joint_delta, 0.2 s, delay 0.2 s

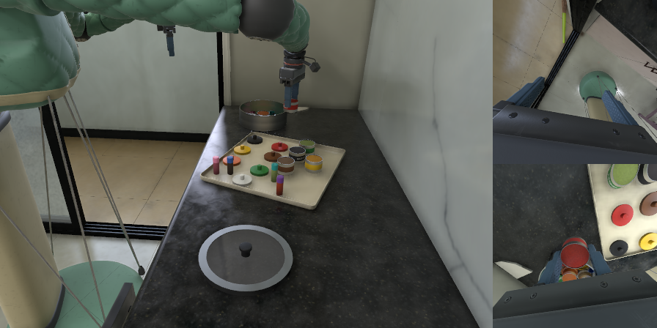R joints 83 18 -101 82 -95 76 -71, 838 51 123, 0 0 -100, -69 -72 0, 48. L joints -10 65 12 139 74 -108 41, 456 452 241, 0 0 -100, 0 -100 0, 110. Torso joints 799. Base. Camera 393 -1066 515, 22 85 -47, 97 -24 0

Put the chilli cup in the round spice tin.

R488433502471492501540490 L502500498501500500502500 B500500500
